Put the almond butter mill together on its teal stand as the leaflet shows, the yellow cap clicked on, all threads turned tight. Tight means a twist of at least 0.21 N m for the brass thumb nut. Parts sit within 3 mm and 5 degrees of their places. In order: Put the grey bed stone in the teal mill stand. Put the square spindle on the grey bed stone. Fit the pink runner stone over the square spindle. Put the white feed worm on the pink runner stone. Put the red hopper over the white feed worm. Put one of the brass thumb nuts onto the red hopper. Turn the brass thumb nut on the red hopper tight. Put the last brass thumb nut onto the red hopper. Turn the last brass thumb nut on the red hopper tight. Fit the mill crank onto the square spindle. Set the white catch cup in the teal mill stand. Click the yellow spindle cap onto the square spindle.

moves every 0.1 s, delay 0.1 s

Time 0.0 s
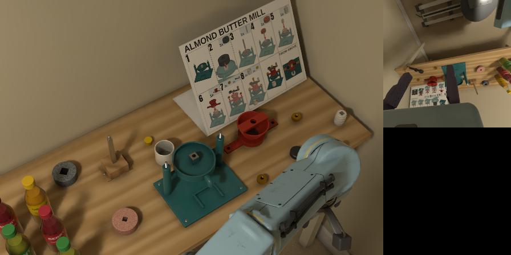C553 R550731359500600501416501445072e494670300

hold
B500497500
B500489500
B500478500
B500467500
B500457499
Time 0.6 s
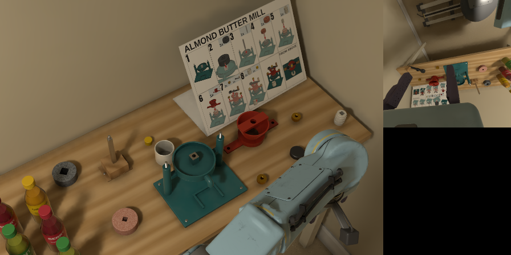C553 R556731363501600501416501445072e501670304

B500449499
B500443500
B500439500
B500437499
B501435499
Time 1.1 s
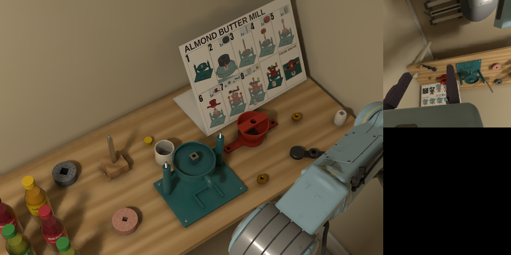C553 R583731380501600501416501445072e527670321

B501438500
B500442500
B500446499
B500454499
B500462500
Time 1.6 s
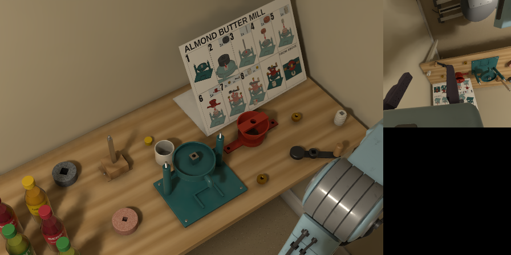C553 R609731397500600500416500446072e553670338

B500471500
B500482500
hold
hold
hold
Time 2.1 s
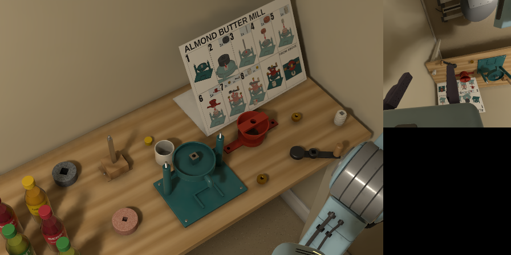C553 R616731401500600501416501445072e560670343

hold
hold
hold
R488500510500497500500
R474500520500494500500
R460500527500492500500
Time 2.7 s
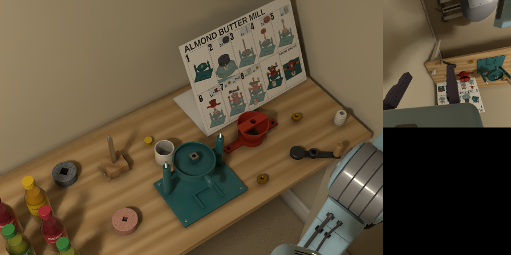C553 R613731404500600501418501443072e559670343

R453500529500490500500
R448500528500489500500
R445500526500489500500
R443501523500489500500
R442501521500489500500
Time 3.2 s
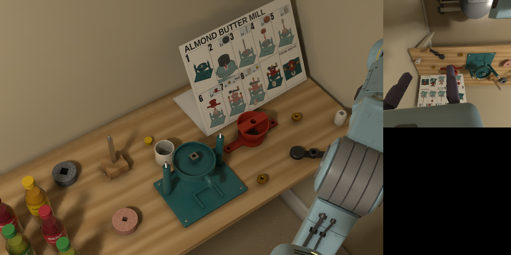C553 R586731420501600500431501428072e552669346

R442501518500490500500
R440502517500489500500
R440503515500489500500
R439504513500489501500e500502510
R440504510500489501500e502502512
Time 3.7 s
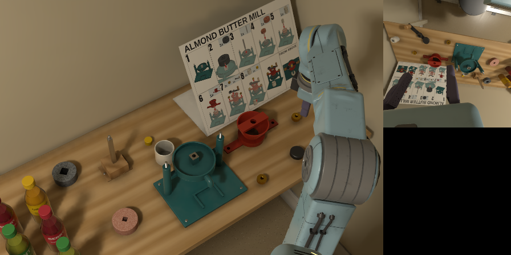C553 R553733430501600500447501415072e550670350

R440505509501489500500e501503516
R438506509501489500500
R439506507500489500500
R439507506500489500500
R439509505500489501500
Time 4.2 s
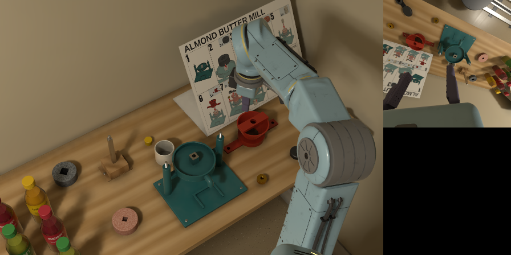C553 R520736436501600500466501406072e550673363

R439510503500489501500
R439511502500489500500
R439513501500489500500
R440514501500489500500
R441515501501489500500
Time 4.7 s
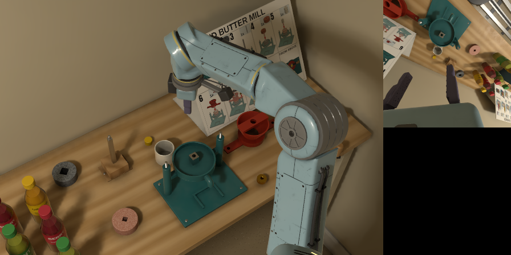C553 R490741438500600500484500401072e544678378

R440517500501489501500e470522532
R441519498500489501500e467524530
R442522498500489500500e462525527
R443524497500489500500
R444526497500489500500
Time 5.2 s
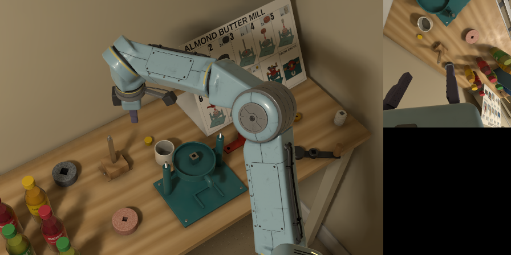C553 R458751439500600500505500400072e526690395

R446530497500489500500
R448533497500489501500
R451536497501489501500
R454540497501489501500
R458545496500489500500
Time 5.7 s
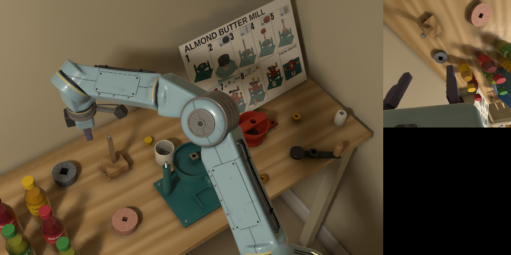C553 R426770437500600501528500404072e497711404

R463548498500490500500e466541507
R468553498500492501500e470542507
R475554499500494501500e476539505
R483551499e482534504
R488546500e487529504
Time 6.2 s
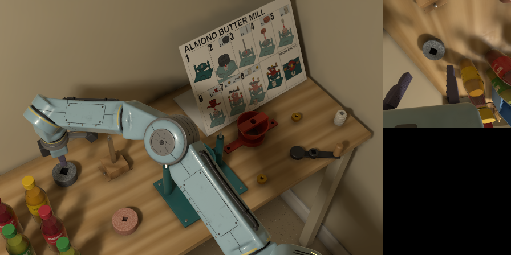C553 R408797436500600500542500409072e482732407

R494536501e493522504
R498525501e498514504
R500514500
hold
hold
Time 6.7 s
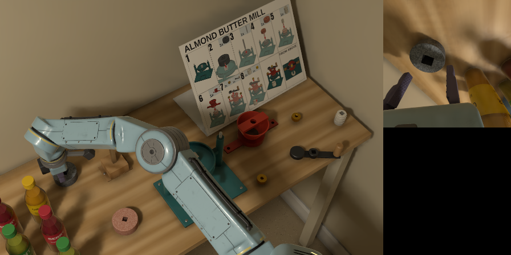C553 R405812436500600500542500409072e479740408

hold
R500500501
R501502501
R503504502
R504504502
R504504502
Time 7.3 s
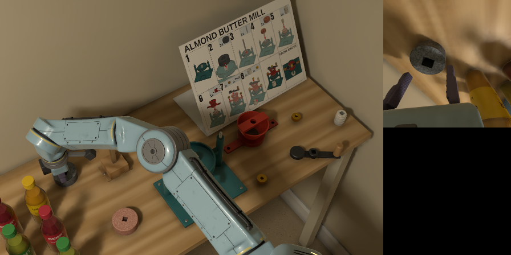C553 R406813437500600500542500409072e480740409

R503504502
R503504502
R503504502
R503505502501499500500
R502505501
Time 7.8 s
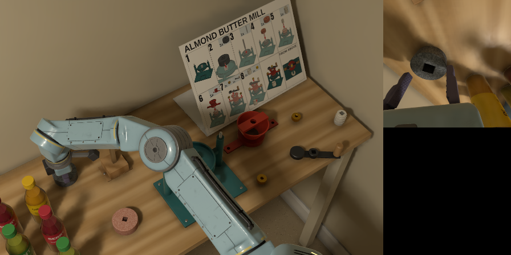C553 R408815438500600501542501409072e481740410

R501505500500500500500
R500506500
hold
R499501500
hold
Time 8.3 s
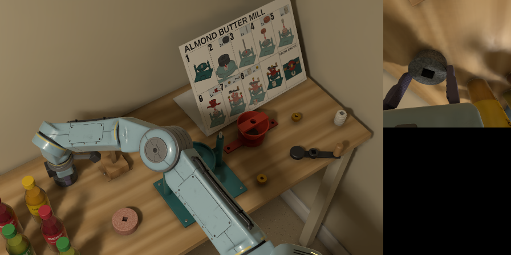C553 R408817438500600501542501409072e481741411

hold
R500506500
R500511500500500500460
R500509500500500500460
R500502500500500500460
R501500500500500500490
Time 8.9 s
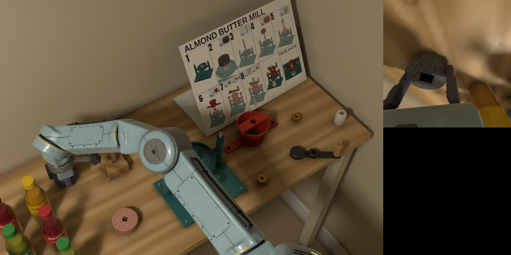C553 R408820438500600501542501409069e481743411

R500500500500500500490
R500500500500500500490
hold
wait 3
R502486499
R507471497
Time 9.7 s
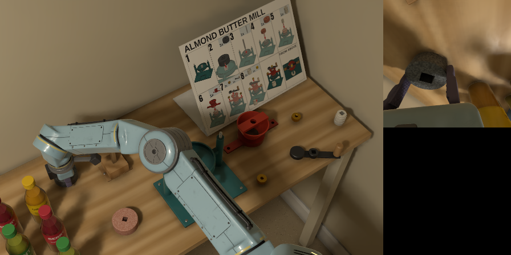C553 R408819438500600501542500409069e481742411

R518459492
R529455487e531456503
R538456486
R544459485
R549462487
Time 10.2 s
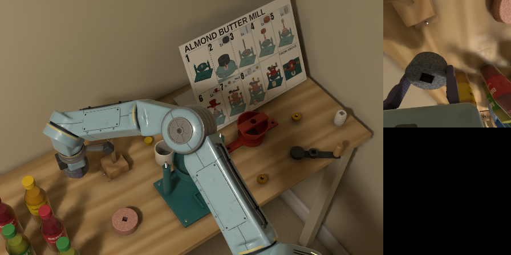C553 R424796431500600501542501409069e499718410

R551465490500501499500
R553468493500507499500e548462490
R554470495500513500500
R556473499499518500500
R559475501500522500500
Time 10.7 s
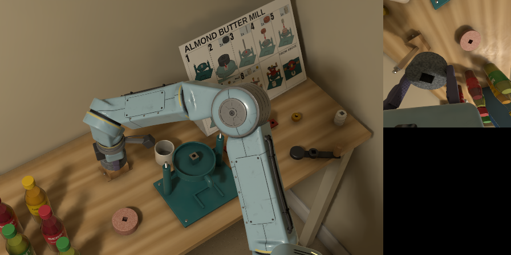C553 R453780426500600501526501404069e525697403

R560480506500525500500
R559486510500525500500e541478478
R558495514500524500500e537485483
R557504517500524500500e531491487
R544518516500521500500
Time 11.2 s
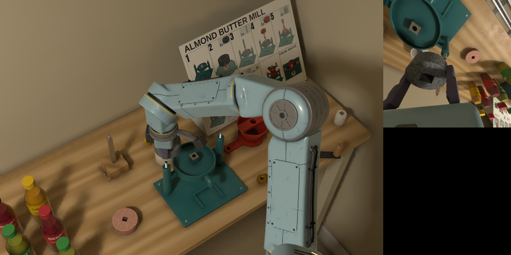C553 R482775430500600501485501401069e542687392

R530528513500516499500
R516530508500509499500
R506525503
R501514500
R500504500501500500500
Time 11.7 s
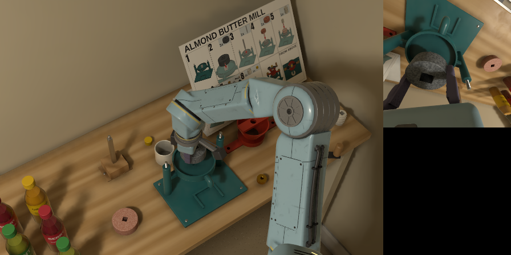C553 R493788434501600500466500406069e548690396

R500499500
hold
hold
R501500501
R501502501501501500500
R501504501
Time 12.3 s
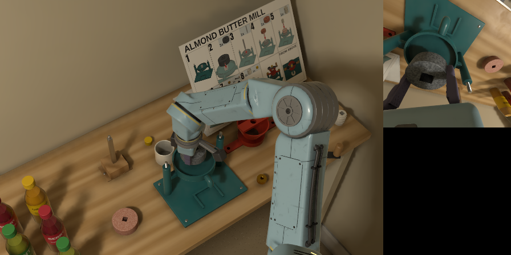C553 R494789435501600501466501406069e548690396

R501504500
R500505500
R500505500
R500505500
R500504500
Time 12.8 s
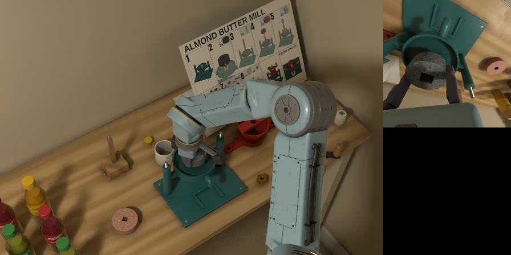C553 R494792435500600501465501406069e547692397

R500504500
R500505500
R500505500
R500505500
R500505500
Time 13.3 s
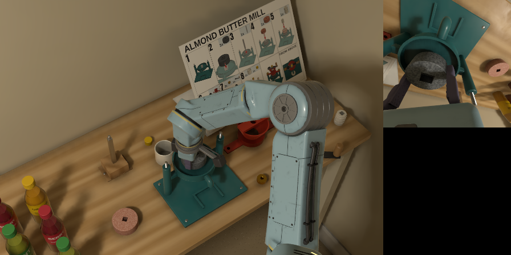C553 R494795435500600501465501406069e547693399

R500505500
R500504500
R500503500
hold
R500500500
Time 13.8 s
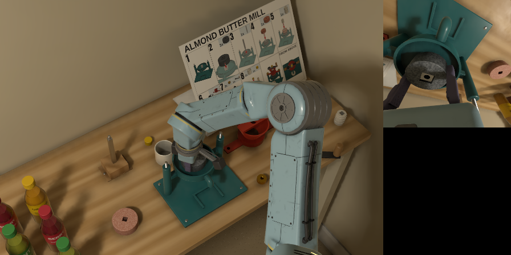C553 R494797435501600501465501406069e546694400

hold
hold
R500501500500500500510
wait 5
R500499499
R500496499
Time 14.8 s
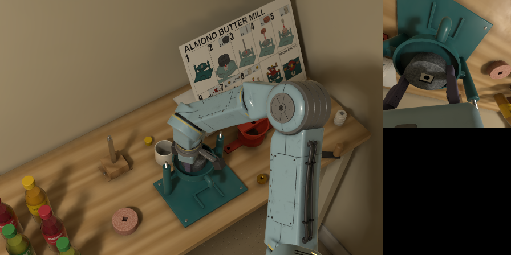C553 R494798435500600501465501406072e546694400

R499484499e506495494
R496471501500501500500
R484463505500506500500
R468462509500512500500
R455467512500515500500
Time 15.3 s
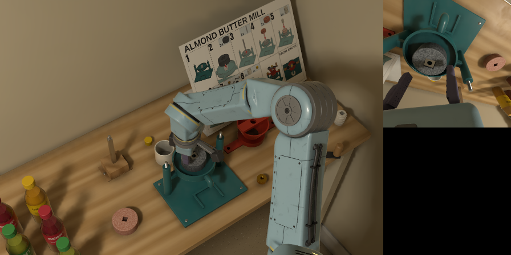C553 R489784436500600501459501409072e544690395

R448473513500516500460
R444480515500516500460
R443486515500516500460
R441491516500516501463e455524516
R441498515500515501500e454529516
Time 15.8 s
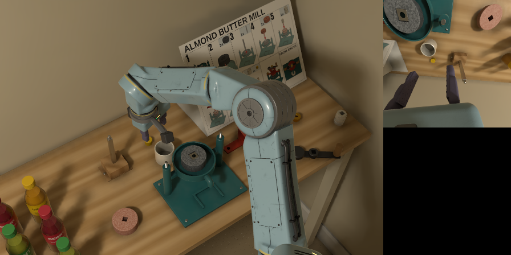C553 R460772444501600501434501425045e522697402

R447508514500515500500e454531513
R455516512501513500500e458530510
R472521508501509500500e474523508
R488521504
R497514501500502501500
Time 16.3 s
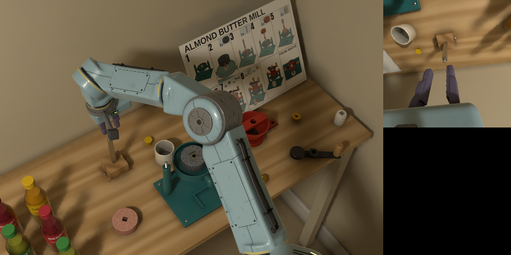C553 R438779451501600501419501442027e504711408

R499505500
hold
hold
R500504500500502499500
R500508499500504499500
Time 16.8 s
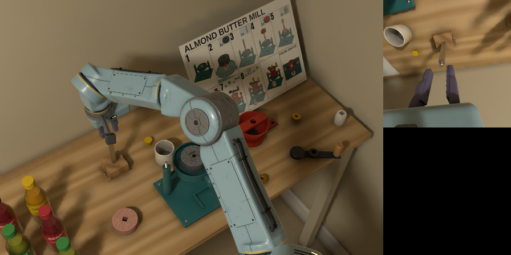C553 R437781451500600500418500443028e504712408

R499515499
R500521499
R500524500
R501522500501500500493
R503514502
